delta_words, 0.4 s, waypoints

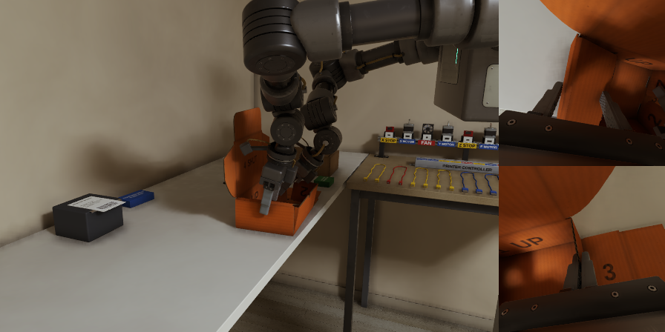R 94 349 1133, -59 77 23, 36 0 93, 2. L 49 319 938, -18 95 26, 35 -18 92, 63. Base. Camera 1191, 0 23 97, 100 0 0

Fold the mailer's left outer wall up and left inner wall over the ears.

R left 1 down 15 away 1 tipleft 1 close 2 L left 12 down 34 near 7 tipnear 8 tipleft 8 close 15 B500500500
